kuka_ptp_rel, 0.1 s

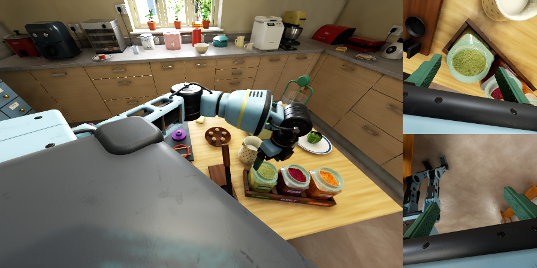R joints 17 103 9 116 -67 107 -151, 285 -461 351, -23 0 -97, 0 -100 0, 110. L joints 94 19 -86 89 -98 91 -45, 478 53 176, -1 0 -100, 90 -43 -1, 92. Torso joints 494. Base. Head 42 46. Camera 105 53 619, 52 46 -72, 67 -74 0

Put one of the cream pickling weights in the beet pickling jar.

R: PTP_REL {A1 0.17, A2 -0.14, A3 -0.11, A4 -0.04, A5 -0.09, A6 0.11, A7 -0.05}
L: PTP_REL {A1 0.02, A2 2.71, A3 0.23, A4 0.61, A5 0.32, A6 -0.11, A7 -2.78}
L: GRIP(52.2)
